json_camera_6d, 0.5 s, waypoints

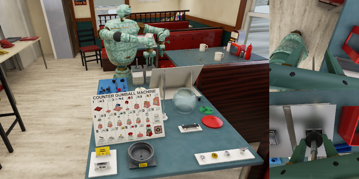R 146 -252 1769, 4 89 46, 95 -17 24, 41. L 293 -380 1994, 5 88 46, 12 46 -88, 56. Base. Camera 778, -4 -89 -46
{"right": {"position": [0.146, -0.252, 1.769], "rotation": [-0.296, -0.431, 0.852, 0.954, -0.173, 0.244], "gripper": 0.041}, "left": {"position": [0.293, -0.380, 1.994], "rotation": [0.992, -0.095, 0.084, 0.118, 0.457, -0.881], "gripper": 0.056}, "base": [0.000, 0.000, 0.000]}

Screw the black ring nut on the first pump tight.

{"right": {"position": [0.145, -0.253, 1.769], "rotation": [0.782, -0.320, 0.534, 0.621, 0.337, -0.708], "gripper": 0.031}, "left": {"position": [0.293, -0.380, 1.994], "rotation": [0.992, -0.095, 0.084, 0.118, 0.457, -0.881], "gripper": 0.056}, "base": [0.000, 0.000, 0.000]}
